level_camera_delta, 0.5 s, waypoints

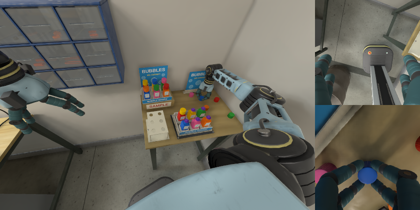R 327 550 551, 1 100 0, 84 0 -54, 9, tips 19 -13 131, 19 13 130, -19 13 131, -19 -13 130. L -306 261 180, 0 100 0, 89 0 46, 112, tips 19 66 131, 19 -66 131, -19 -66 131, -19 66 131. Base. Camera 576, 0 76 65, 100 0 0

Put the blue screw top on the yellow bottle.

R498481497500496500491t500511495i500483492m500483492r500516493 L499500500500500500500 B500500500
